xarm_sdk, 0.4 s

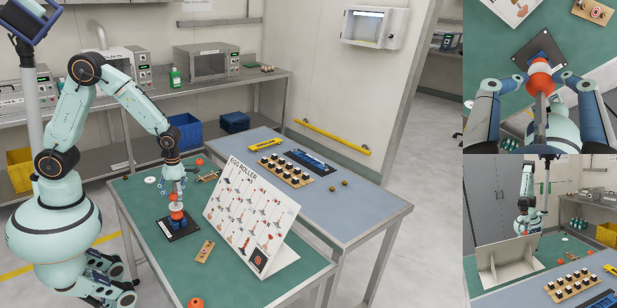R 330 -229 165, 1 -1 -100, -92 -39 0, 48, tips 0 -29 147, 25 16 147, -32 19 146. Base. Camera -50 -1179 902, 49 72 -48, 83 -56 1
arm.set_servo_cartesian([330.4, -229.0, 165.3, -179.8, -1.0, -66.9])
arm.set_gripper_position(286)
arm.move_thumb(0.0, -28.7, 146.6)
arm.move_index(25.3, 15.7, 146.7)
arm.move_middle(-32.1, 18.6, 146.4)
base.move(0.0, 0.0, 0.0)

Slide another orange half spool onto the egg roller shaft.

arm.set_servo_cartesian([330.4, -229.0, 165.5, -179.8, -1.0, -66.9])
arm.set_gripper_position(381)
arm.move_thumb(0.0, -38.7, 146.5)
arm.move_index(33.2, 19.3, 146.6)
arm.move_middle(-37.3, 21.2, 146.3)
